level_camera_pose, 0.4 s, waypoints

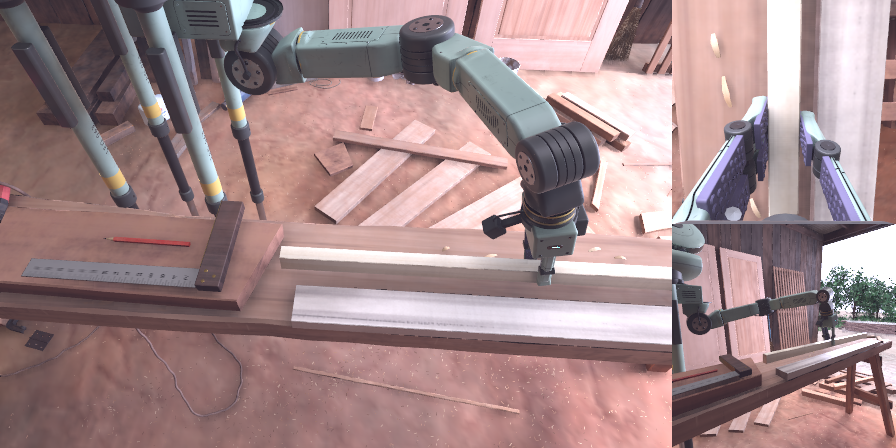R 328 578 363, 29 96 -2, -6 0 -100, 24. Camera 646, 0 79 62, 100 0 0
R582645341529596498494500400024

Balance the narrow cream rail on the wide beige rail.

R582643341530595498494500400012
